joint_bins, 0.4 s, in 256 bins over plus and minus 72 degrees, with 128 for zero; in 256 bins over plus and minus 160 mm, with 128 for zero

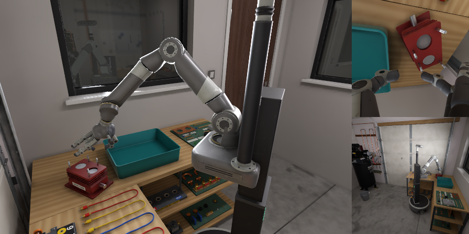R joints -7 36 18 101 -46 30 -21, 681 213 202, 38 4 -92, 38 90 20, 50, tips 0 -38 159, 30 122 159, 0 35 162, -30 125 157. Torso joints 835. Base. Camera -164 844 753, 47 -81 -35, -87 -50 0

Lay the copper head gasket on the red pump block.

128 128 128 128 128 128 128 83 128 128 128 128 128 128 128 128 128 128 128 128 128 116 128 121
